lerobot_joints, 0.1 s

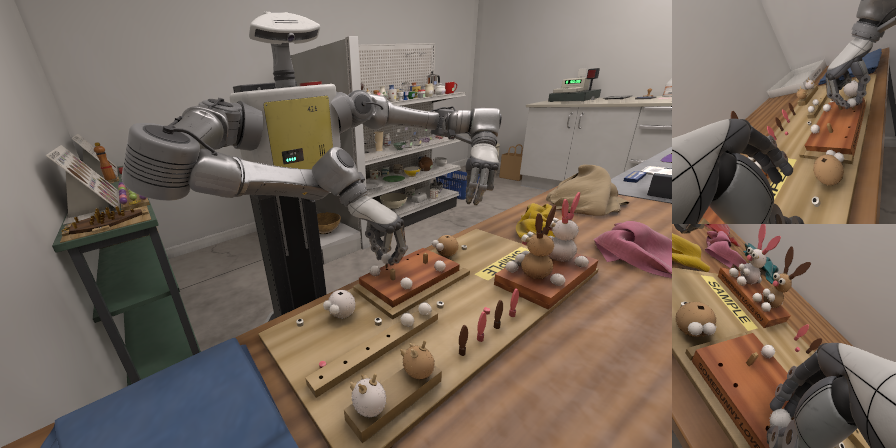R joints 78 48 -97 132 28 -71 98, 534 -29 76, 3 1 -100, 94 34 3, 15, tips 16 34 134, 26 64 135, 7 67 135, -11 46 60. L joints 19 75 -19 130 84 -50 7, 531 276 138, 1 -26 -97, -71 67 -19, 44, tips 14 -21 134, 26 -81 135, 7 -81 135, -11 -43 72. Torso joints 678. Base. Camera 1024 -452 441, -79 47 -39, 55 83 -9
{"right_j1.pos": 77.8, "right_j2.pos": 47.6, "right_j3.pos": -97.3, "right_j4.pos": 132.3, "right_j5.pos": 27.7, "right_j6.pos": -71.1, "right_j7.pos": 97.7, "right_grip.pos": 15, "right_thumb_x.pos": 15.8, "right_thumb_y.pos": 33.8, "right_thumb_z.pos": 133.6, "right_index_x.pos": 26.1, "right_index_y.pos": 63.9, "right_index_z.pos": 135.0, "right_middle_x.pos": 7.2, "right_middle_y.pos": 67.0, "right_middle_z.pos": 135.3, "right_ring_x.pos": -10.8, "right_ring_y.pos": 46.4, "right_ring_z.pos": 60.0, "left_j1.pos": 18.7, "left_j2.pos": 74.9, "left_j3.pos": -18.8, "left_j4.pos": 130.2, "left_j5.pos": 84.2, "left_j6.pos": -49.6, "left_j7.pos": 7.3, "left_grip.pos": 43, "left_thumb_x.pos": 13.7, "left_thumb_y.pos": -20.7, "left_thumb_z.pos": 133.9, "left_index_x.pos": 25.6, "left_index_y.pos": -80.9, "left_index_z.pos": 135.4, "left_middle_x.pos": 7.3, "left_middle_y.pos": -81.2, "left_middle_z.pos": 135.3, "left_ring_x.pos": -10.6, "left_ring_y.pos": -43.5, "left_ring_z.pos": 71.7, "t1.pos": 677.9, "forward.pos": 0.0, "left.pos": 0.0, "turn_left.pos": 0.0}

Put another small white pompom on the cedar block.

{"right_j1.pos": 77.4, "right_j2.pos": 47.3, "right_j3.pos": -97.5, "right_j4.pos": 132.4, "right_j5.pos": 26.5, "right_j6.pos": -71.7, "right_j7.pos": 98.0, "right_grip.pos": 1, "right_thumb_x.pos": 15.9, "right_thumb_y.pos": 46.2, "right_thumb_z.pos": 130.4, "right_index_x.pos": 24.6, "right_index_y.pos": 58.8, "right_index_z.pos": 132.8, "right_middle_x.pos": 6.3, "right_middle_y.pos": 60.7, "right_middle_z.pos": 132.2, "right_ring_x.pos": -10.8, "right_ring_y.pos": 45.6, "right_ring_z.pos": 60.6, "left_j1.pos": 18.7, "left_j2.pos": 74.9, "left_j3.pos": -18.8, "left_j4.pos": 130.2, "left_j5.pos": 84.2, "left_j6.pos": -49.6, "left_j7.pos": 7.3, "left_grip.pos": 43, "left_thumb_x.pos": 13.9, "left_thumb_y.pos": -20.8, "left_thumb_z.pos": 133.9, "left_index_x.pos": 25.6, "left_index_y.pos": -80.8, "left_index_z.pos": 135.4, "left_middle_x.pos": 7.4, "left_middle_y.pos": -81.4, "left_middle_z.pos": 135.3, "left_ring_x.pos": -10.6, "left_ring_y.pos": -44.1, "left_ring_z.pos": 71.2, "t1.pos": 677.9, "forward.pos": -0.1, "left.pos": 0.0, "turn_left.pos": 0.0}
